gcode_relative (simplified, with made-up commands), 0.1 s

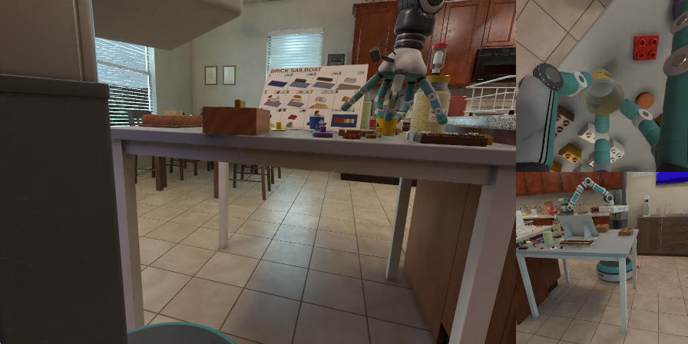R 556 -165 900, -9 10 -99, 90 43 -4, 40, tips 0 -30 146, 101 -33 139, 17 24 147, -15 21 147, -104 -34 137. Base. Camera -91 -486 888, 60 77 -21, 79 -61 3

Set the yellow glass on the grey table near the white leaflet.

G91 G1 X0.0 Y0.0 Z0.0 A0.0 B0.0 C0.0 S25.8
M100 (little) 2.0 0.6 1.7
